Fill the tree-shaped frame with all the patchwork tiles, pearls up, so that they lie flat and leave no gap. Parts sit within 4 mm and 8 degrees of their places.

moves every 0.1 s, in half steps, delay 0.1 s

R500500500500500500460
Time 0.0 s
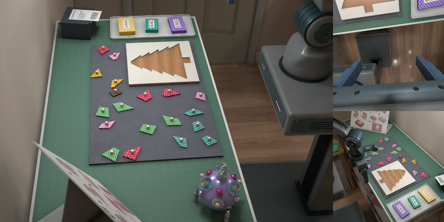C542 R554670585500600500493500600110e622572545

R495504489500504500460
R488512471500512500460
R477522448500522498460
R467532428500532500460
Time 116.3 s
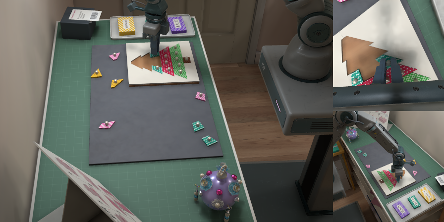C542 R496722574500600499535501594009e551599553

hold
hold
R500500500500500500511
hold
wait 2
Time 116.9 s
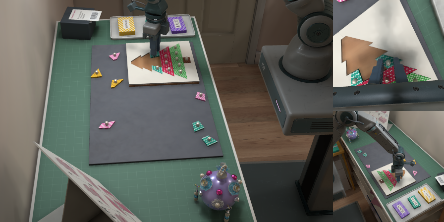C542 R496722575500600499535501594020e551599553

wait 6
R500494498
R502486498
R502478498
R503474494502500500505
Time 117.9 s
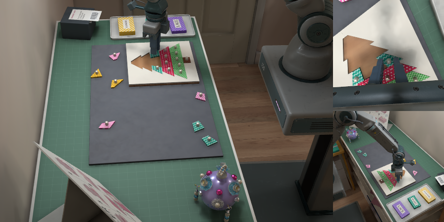C542 R496720574500600499535501594020e553597552

R509474479
R517478460
R526484434
R533490413
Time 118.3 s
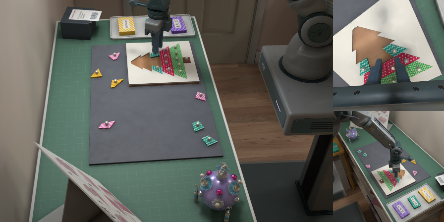C542 R499715566500600500535500594025e557592547

R541496392
R546498381
R547500377
R547500377
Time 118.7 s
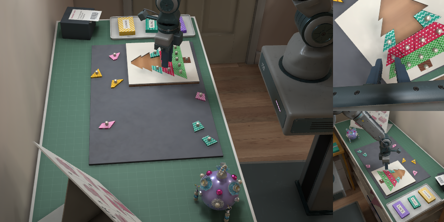C542 R509714537500600501535499594025e564587535

R547500377
R547500377
R547500377
R545500377
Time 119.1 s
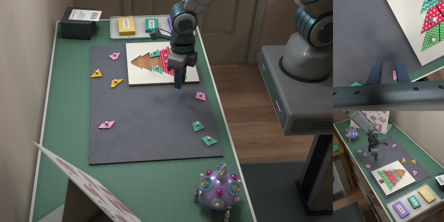C542 R518714514500600501535499594025e570585522

R544502384498500500500
R539506394
R532510417
R523512439
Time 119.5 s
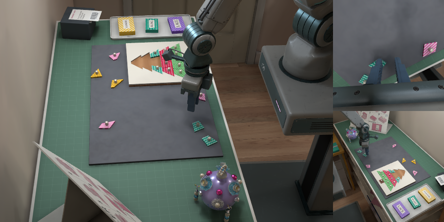C542 R527716491500600500536500593025e574586512

R513510462
R507508479
hold
hold
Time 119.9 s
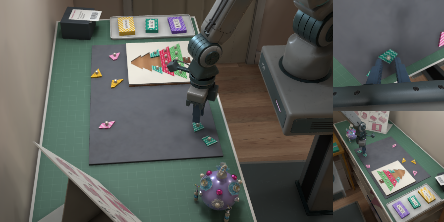C542 R529717486500600500536500593025e574587509

hold
hold
R502514500
R502528502
R500530502
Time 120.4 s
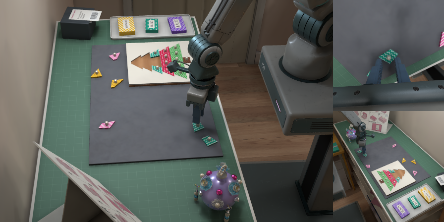C542 R529719486500600500535500594025e572588508

R500524500
R500516500
R500512500
hold
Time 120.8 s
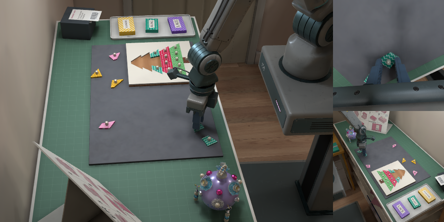C542 R529724486500600500536500593025e569590506

hold
R500498500500500500482
hold
hold
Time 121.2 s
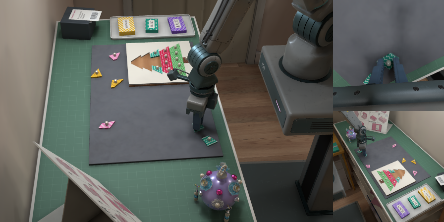C542 R529725486500600500536500593009e569590506

hold
R500500502500500500497
hold
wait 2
R500490500
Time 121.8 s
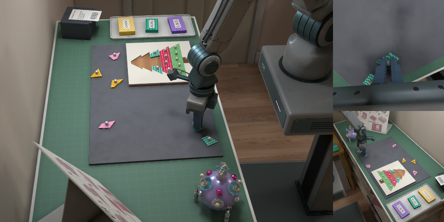C542 R529725486500600500535500593009e569590506

R500480500
R498470502
R495466507500496500500
R491466521500490500500
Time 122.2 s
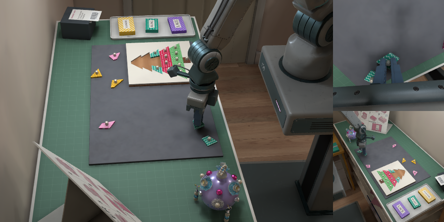C542 R529720486500600500535500594009e573587509

R483470540500482500500
R472478566500472500500
R463488587500462500500
R455496604500452500500
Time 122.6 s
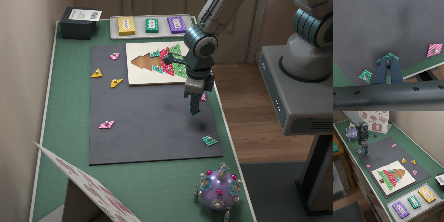C542 R524714497500600500519500598009e572585518

R448500617500448500500
R447500622500446498500
R447500622502444498500
R447500620500444500500
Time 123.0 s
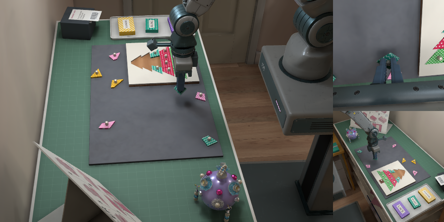C542 R513714522501600499481501598009e566586533

R448502619500446500500
R450504615500448500500
R454506602500452500500
R464510581500462502500
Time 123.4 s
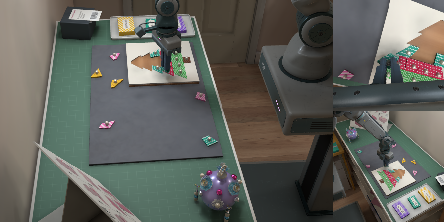C542 R502714548501600500444501583009e560591549

R474512562500472502500
R482512536500484500500
R490510519502492500500
hold
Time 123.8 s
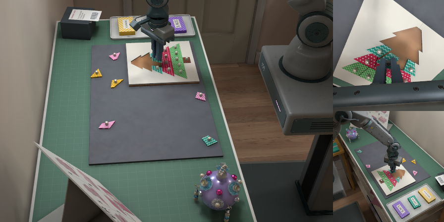C542 R497717560501600500430501571009e557594555

hold
R500500500
hold
R500502500
R500506502
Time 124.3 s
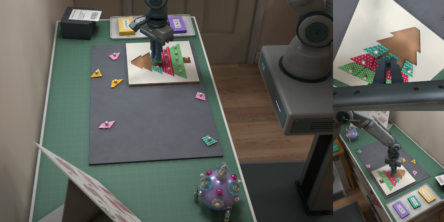C542 R497717560500600500430500571009e557594555

R500512502
R500516502
R502516500
R502514500
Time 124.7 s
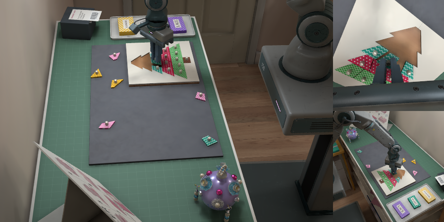C542 R497720560500600500430500571009e555596555

R500510500
R500508498
R501506496
hold
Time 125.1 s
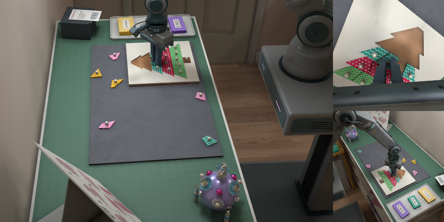C542 R497722560500600500430500571009e554597555

R502502498498498500500
R500500500
R500500500500500500500
hold
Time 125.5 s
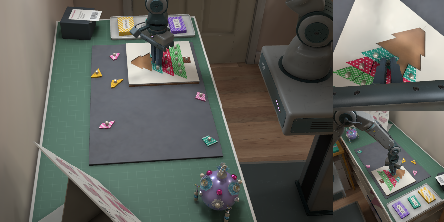C542 R497723559500600500429500571009e554597556

R500500500
R500500502500500500512
hold
hold
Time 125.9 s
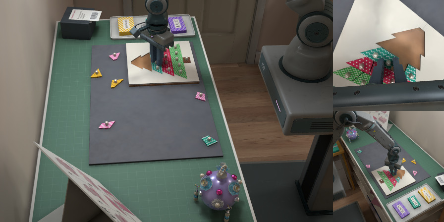C542 R497723560500600500429500571021e554597555

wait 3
R500492500
R500484500
R502476498
R503472492500504500505
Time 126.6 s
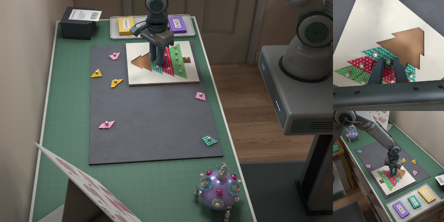C542 R497720559500600500429500571021e556595555

R509474477500508500500
R517478460500514500500
R530484436500522500500
R539490412500530500500
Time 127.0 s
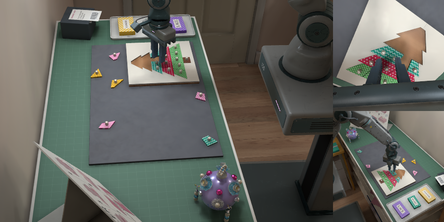C542 R500715553500600500435500576026e560591549

R549496393500536500500
R554498382500540500500
R555498378500542500500
R555500378500542500500
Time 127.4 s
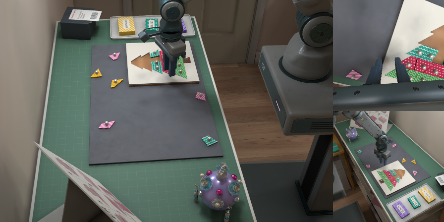C542 R510714529500600500458500591026e566586535

R555500376500542500500
R555500376500544500500
R555500378500544500500
R553500380500542500500
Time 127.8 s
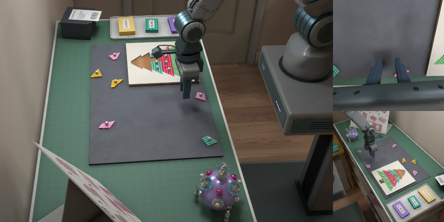C542 R522714502500600500489500599026e572585519

R550504385498540500500
R547506395498536500500
R538510417500530500500
R528510438500522500500
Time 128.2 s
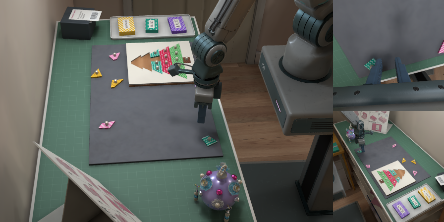C542 R533715479500600500517500599026e577586506

R515510462498512500500
R508508481498506500500
R503504494
hold
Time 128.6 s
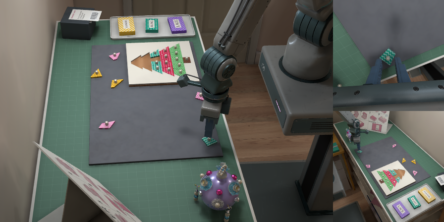C542 R536717471500600500526500597026e577587502

R500500500
hold
R500502500
R500514500
R500526500
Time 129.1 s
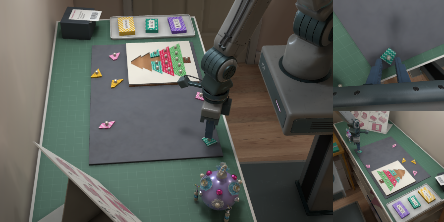C542 R536718471500600500526500597026e577588502

R500528502
R500524502
R500518502
R500510500
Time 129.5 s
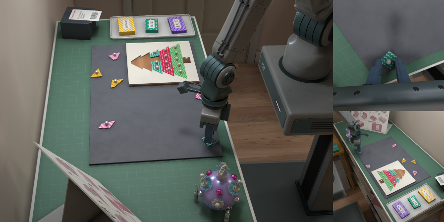C542 R536724471500600500526500597026e574591500

R500504498
hold
hold
R500500502500500500482
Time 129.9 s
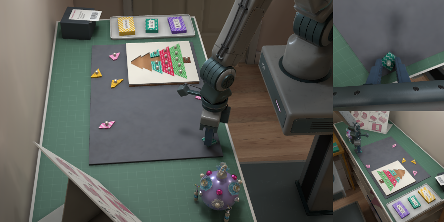C542 R536725471500600500526500597026e573591499

hold
hold
R500500500500500500497
hold
R500500500500500500497
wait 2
R500490500
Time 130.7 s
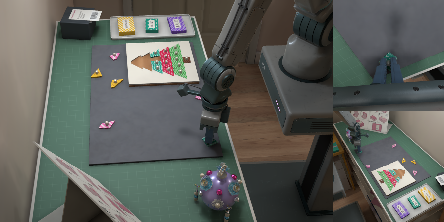C542 R536725471500600500526500597009e573591499

R500480500
R498470502
R497464506500498498500
R491464521500492498500
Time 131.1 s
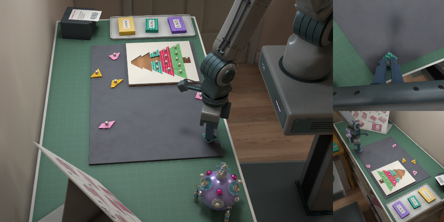C542 R536718472500600500524500597009e576588502

R485468538500486500500
R474480562500480500500
R466490583500472500500
R458496602500466500500
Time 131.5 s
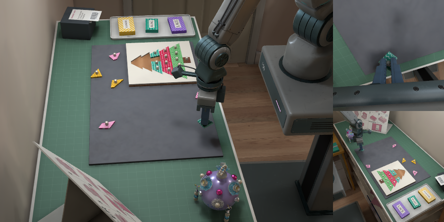C542 R531714484500600500510500599009e576585512

R453498611502462500500
R452500615502460500500
R450500615500460500500
R450500617500460500500
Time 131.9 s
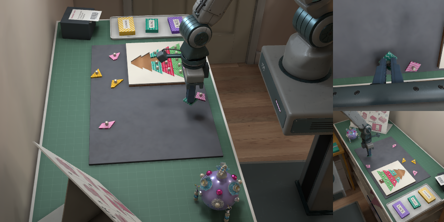C542 R520714509500600500482500598009e570584525

R452500617500460500500
R452500615500460500500
R450500615500460500500
R450500615502460500500
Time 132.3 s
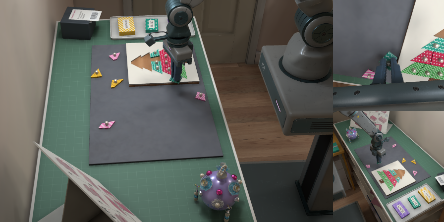C542 R510714534500600499454501589009e565586540

R452500613502460500500
R453502607500462500500
R458508598500466500500
R466512579500472500500
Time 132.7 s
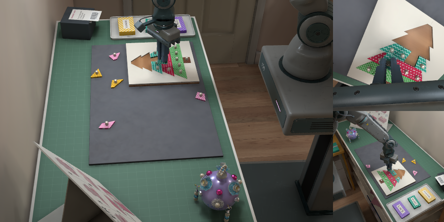C542 R500714558501600500431501572009e560591553

R475512558500480502500
R484512534500488502500
R492510517500494500500
hold
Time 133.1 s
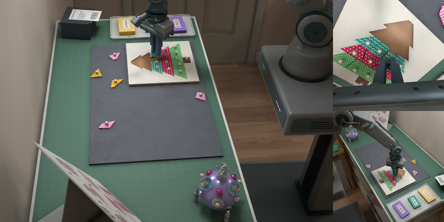C542 R496717567500600499424501565009e557595559

hold
R500500500
hold
R500502500
R500506500500498502500
